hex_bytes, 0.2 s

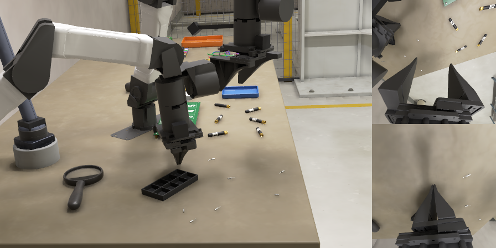R -47 460 1068, 7 100 2, 97 -8 24, 2. L 78 318 1149, -4 100 -1, 66 3 75, 75. Camera 478, -2 34 94, 100 6 0

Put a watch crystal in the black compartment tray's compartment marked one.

80280973A7E1802801FFF800800800800800800000
